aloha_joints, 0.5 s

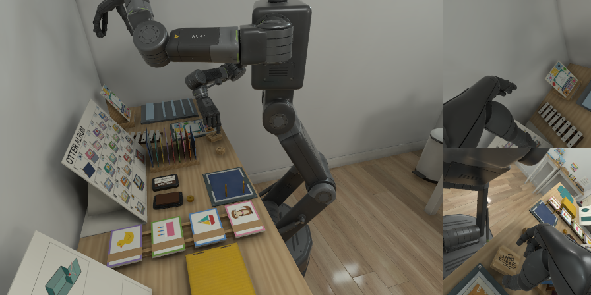R joints 30 31 -60 112 75 -82 -63, 238 -39 859, 0 0 -100, -60 80 0, 43, tips 15 7 125, 15 86 125, 6 44 75, -10 40 66, -21 39 60. L joints 89 4 -48 76 43 -105 47, 562 -5 1267, 1 -5 -100, -100 6 -2, 96, tips 15 12 123, 21 -106 124, 4 -106 125, -13 -107 122, -28 -104 102. Torso joints 384. Base. Camera 56 984 1419, 12 -83 -54, -99 -12 -5
[1.545, 0.074, -0.835, 1.319, 0.742, -1.830, 0.826, 1.00, 0.015, 0.012, 0.123, 0.021, -0.106, 0.124, 0.004, -0.106, 0.125, -0.013, -0.107, 0.122, -0.028, -0.104, 0.102, 0.532, 0.536, -1.048, 1.961, 1.307, -1.439, -1.099, 0.45, 0.015, 0.007, 0.125, 0.015, 0.086, 0.125, 0.006, 0.044, 0.075, -0.010, 0.040, 0.066, -0.021, 0.039, 0.060, 0.384, 0.000, 0.000, 0.000]

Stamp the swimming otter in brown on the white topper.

[1.545, 0.074, -0.835, 1.318, 0.742, -1.830, 0.826, 1.00, 0.015, 0.012, 0.123, 0.021, -0.106, 0.124, 0.004, -0.106, 0.125, -0.013, -0.107, 0.122, -0.028, -0.104, 0.102, 0.507, 0.517, -1.073, 1.888, 1.278, -1.399, -1.168, 0.44, 0.015, 0.007, 0.125, 0.015, 0.086, 0.125, 0.006, 0.044, 0.075, -0.010, 0.040, 0.066, -0.021, 0.039, 0.060, 0.384, 0.000, 0.000, 0.000]
